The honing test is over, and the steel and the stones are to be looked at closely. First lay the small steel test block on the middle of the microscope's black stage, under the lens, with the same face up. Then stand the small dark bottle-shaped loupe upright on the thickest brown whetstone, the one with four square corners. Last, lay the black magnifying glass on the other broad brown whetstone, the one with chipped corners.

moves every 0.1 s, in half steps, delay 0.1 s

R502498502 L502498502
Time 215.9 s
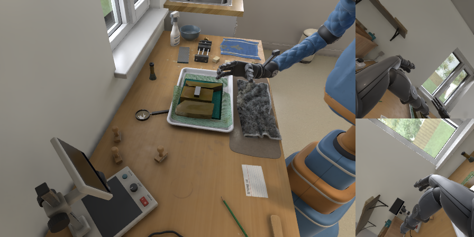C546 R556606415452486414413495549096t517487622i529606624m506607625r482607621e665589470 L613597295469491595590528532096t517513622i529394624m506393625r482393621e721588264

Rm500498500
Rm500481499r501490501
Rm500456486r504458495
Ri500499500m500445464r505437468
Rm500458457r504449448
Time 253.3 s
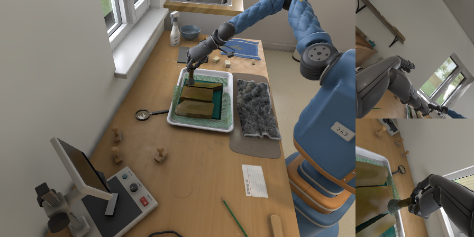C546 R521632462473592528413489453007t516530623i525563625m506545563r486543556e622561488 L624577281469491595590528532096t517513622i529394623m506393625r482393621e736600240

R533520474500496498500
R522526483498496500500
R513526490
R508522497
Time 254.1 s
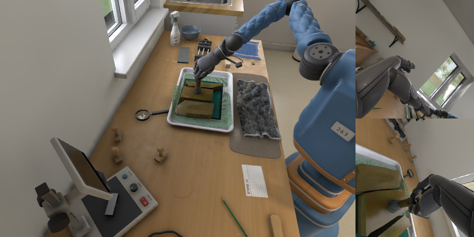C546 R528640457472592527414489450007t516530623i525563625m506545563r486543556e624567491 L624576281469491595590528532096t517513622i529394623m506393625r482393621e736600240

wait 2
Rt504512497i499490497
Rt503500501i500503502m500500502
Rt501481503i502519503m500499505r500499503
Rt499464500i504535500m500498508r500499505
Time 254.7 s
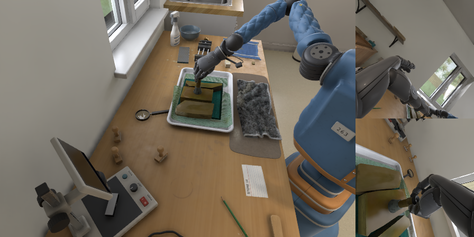C546 R528640457472592527414489450007t516530624i525564625m506545564r486543556e624567491 L624577281469491595590528532096t517513622i529394623m506393625r482393621e736600240

Rt500465498i503534498m500499508r500499505
Rt500473496m500501506r500499506
Ri501510498m500501504r500499505
Ri500505498r500499504
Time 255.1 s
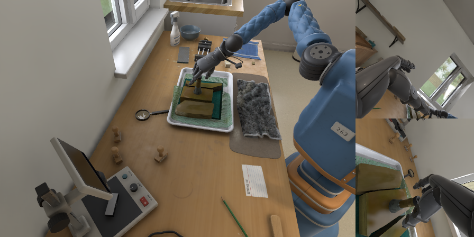C546 R528641456473592527414489450066t517490623i529602625m506544574r487541563e624567491 L624576281469491595590528532096t517513622i529394623m506393625r482393621e736600240

hold
R502486502t500505502i499493501r500500501
R504468499t500511502i499490501
R502448498500498500500t500515501i499491500
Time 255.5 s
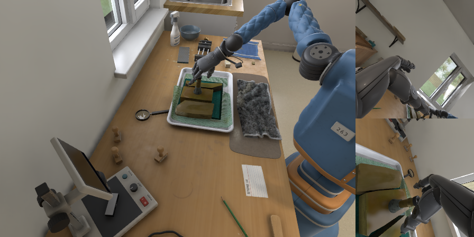C546 R528640457473592527414489450067t517488622i528600625m506544575r487540566e624567490 L624577281469491595590528532096t517513622i529394623m506393625r482393621e736600240

R496434497i499494498e506452481
R475440491500490500500t500506499i499494494e483456480
R442458487500476502500t500503496i499491488e449466482
R418480487500468502500t500508490i499489485e427510499
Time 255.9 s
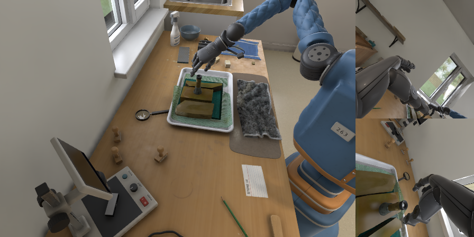C546 R524627455471592526417490444045t517503624i527586622m506544575r487540566e620555485 L624577281469491595590528532096t517513622i529394623m506393625r482393621e736600240

R408496488500464502500t500511485i499490489e421562516
R407504486499462504500t500510487i499490495
R409506482499462504500t500509493i500497499
R414514477501462504500t500508497i499496499
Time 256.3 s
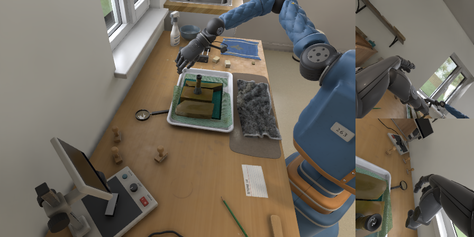C546 R503627451464592516435488425026t517516609i526572609m506544575r487540566e602572488 L623576281469491595590528532096t517513622i529394623m506393625r482393621e736600240

R424526472501462504500t501501499i500496499m500500499
R433538468501462504500t500499500i500498500m500500499
R443548465501462506500m500500499
R453556464501462506500t500504499i500497499m500500499r500500499
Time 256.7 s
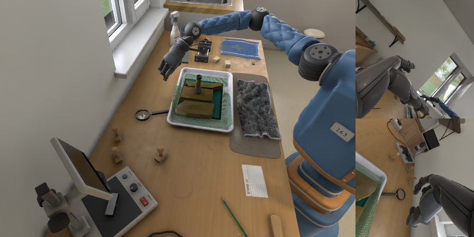C546 R488632445460591506457487411021t517519608i526569609m506544574r487540566e588583484 L623576281469491595590528532096t517513622i529394623m506393625r482393621e736600240

R463560462501466504500t500504500i500501500m500500501r500500501
R473560463501470504500t500503499i500498499m500500501r500500499
R481558464502472504500t500501500i500502500r500500501
R488554469502476502500
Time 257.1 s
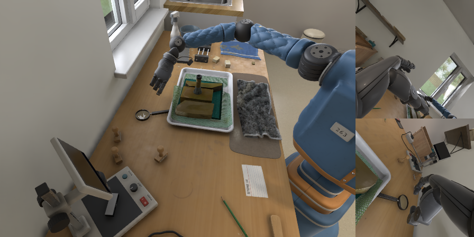C546 R478648435457590493484486402017t517522607i526569608m506544575r487540566e571593473 L623576281469491595590528532096t517513622i529394623m506393625r482393621e736600240

R492546473500482502500i500502501
R497538476500484502500
R498530482500488502500
R498520488500492500500
